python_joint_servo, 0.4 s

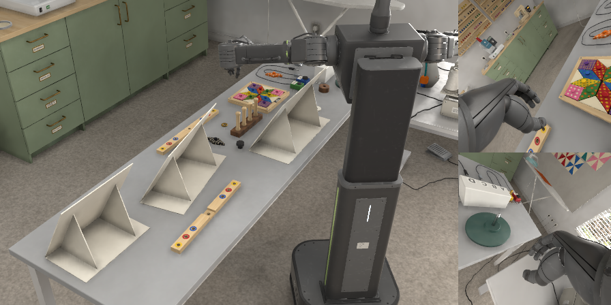R joints 70 43 -85 75 48 -51 55, 654 -273 175, 0 0 -100, 99 -14 0, 26, tips 13 20 104, 20 59 106, 6 59 105, -8 34 55, -18 33 50. L joints 59 75 -76 95 46 -54 66, 531 472 200, 1 0 -100, -86 -51 -1, 27, tips 12 -20 105, 20 -59 105, 5 -59 105, -8 -34 55, -18 -33 50. Torso joints 845. Base. Camera -1634 577 1249, 82 -3 -56, -4 -100 -1
right.servo_j([1.216, 0.755, -1.490, 1.308, 0.830, -0.897, 0.952])
right.gripper.move(0.026)
right.move_thumb(0.013, 0.020, 0.104)
right.move_index(0.020, 0.059, 0.106)
right.move_middle(0.006, 0.059, 0.105)
right.move_ring(-0.008, 0.034, 0.055)
right.move_little(-0.018, 0.033, 0.050)
left.servo_j([1.032, 1.314, -1.325, 1.656, 0.798, -0.947, 1.151])
left.gripper.move(0.027)
left.move_thumb(0.012, -0.020, 0.105)
left.move_index(0.020, -0.059, 0.105)
left.move_middle(0.005, -0.059, 0.105)
left.move_ring(-0.008, -0.034, 0.055)
left.move_little(-0.018, -0.033, 0.050)
torso.move(0.845)
base.move(0.000, 0.000, 0.000)

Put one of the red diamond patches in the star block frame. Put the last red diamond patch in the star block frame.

right.servo_j([1.216, 0.756, -1.490, 1.309, 0.829, -0.898, 0.953])
right.move_ring(-0.008, 0.034, 0.054)
left.servo_j([1.033, 1.332, -1.322, 1.660, 0.816, -0.939, 1.129])
left.move_thumb(0.012, -0.019, 0.105)
left.move_ring(-0.008, -0.034, 0.056)
left.move_little(-0.018, -0.032, 0.050)
